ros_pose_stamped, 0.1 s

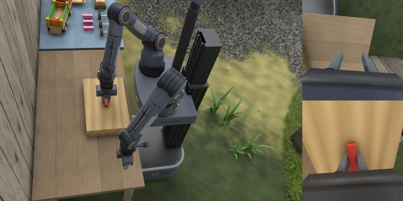R 349 24 74, 0 0 -100, -100 0 0, 22. L 300 440 132, 0 0 -100, 0 100 0, 50. Base. Camera 482 1043 1439, -23 -58 -79, -97 19 14
right_pose: {position: {x: 0.3487, y: 0.0237, z: 0.0741}, orientation: {x: 0.707, y: -0.707, z: 0.000, w: 0.000}}
right_gripper: {position: 0.0217}
left_pose: {position: {x: 0.3004, y: 0.4402, z: 0.1319}, orientation: {x: 0.002, y: 1.000, z: 0.000, w: 0.000}}
left_gripper: {position: 0.0502}
base: {forward: 0.0000, left: 0.0000, turn_left: 0.000}

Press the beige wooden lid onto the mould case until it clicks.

right_pose: {position: {x: 0.3489, y: 0.0234, z: 0.0975}, orientation: {x: 0.707, y: -0.707, z: 0.000, w: 0.001}}
right_gripper: {position: 0.0617}
left_pose: {position: {x: 0.3005, y: 0.4402, z: 0.1315}, orientation: {x: 0.002, y: 1.000, z: 0.000, w: 0.000}}
base: {forward: -0.0001, left: -0.0002, turn_left: 0.000}
